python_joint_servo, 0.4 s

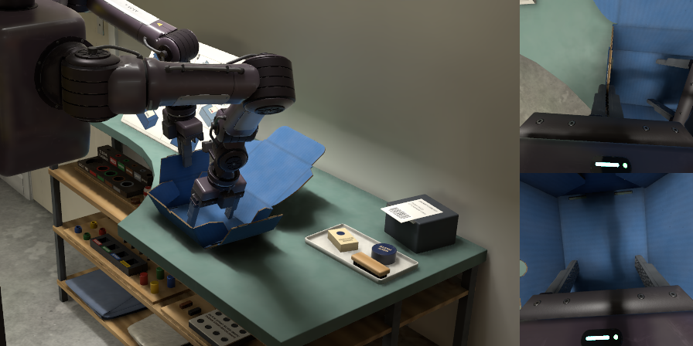R joints 88 25 -124 92 -34 3 74, 475 -22 18, 5 39 -92, 99 -13 0, 89. L joints 98 22 -113 98 -72 -4 157, 490 90 118, 15 8 -99, -13 -99 -10, 2. Torso joints 783. Base. Camera -608 -1423 901, 60 69 -40, 76 -65 3
right.servo_j([1.538, 0.441, -2.159, 1.606, -0.587, 0.061, 1.287])
right.gripper.move(0.089)
left.servo_j([1.719, 0.388, -1.972, 1.708, -1.250, -0.076, 2.741])
left.gripper.move(0.002)
torso.move(0.783)
base.move(0.000, 0.000, 0.000)

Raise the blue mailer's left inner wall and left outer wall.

right.servo_j([1.521, 0.435, -2.166, 1.587, -0.582, 0.054, 1.288])
left.servo_j([1.686, 0.817, -1.939, 1.799, -1.016, 0.054, 2.426])
left.gripper.move(0.030)
base.move(0.000, 0.000, -0.001)
